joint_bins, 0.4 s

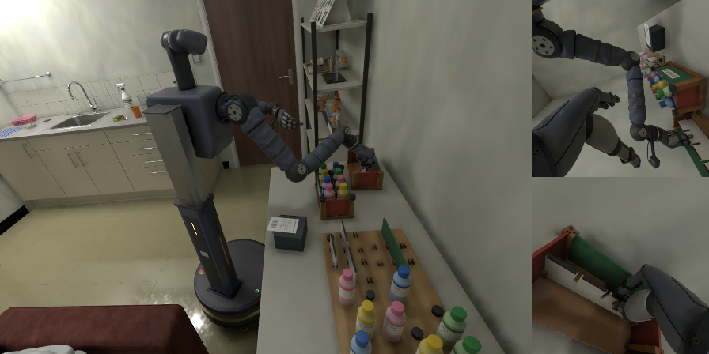R joints -5 38 29 90 5 -78 53, 385 -669 879, 1 -4 -100, 25 -97 4, 0, tips 15 39 124, 25 52 126, 7 53 125, -10 43 56, -22 42 51. L joints 74 -13 -95 54 -14 59 11, 387 -332 1074, -4 -96 -28, 98 1 -18, 96, tips 15 12 123, 21 -106 124, 4 -106 125, -13 -107 122, -28 -104 102. Torso joints 773. Base. Camera -756 -765 1572, 73 42 -54, 42 -90 -13

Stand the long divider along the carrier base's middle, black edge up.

128 128 128 127 128 128 128 17 125 102 140 132 144 134 129 141 134 128 128 128 128 128 128 128 128 128 128 128 128 128 255 128 128 128 128 128 128 128 128 128 128 128 128 128 128 128 128 128 128 128
